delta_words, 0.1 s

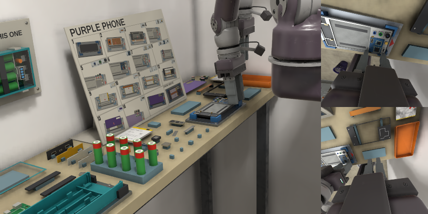R 246 267 1289, 0 100 -1, 56 0 83, 12. L 198 357 1136, 12 99 -7, 55 0 83, 36. Base. Camera 394, -2 31 95, 100 7 0

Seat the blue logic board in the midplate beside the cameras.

R right 0 tipaway 0 L up 5 near 1 B500500500
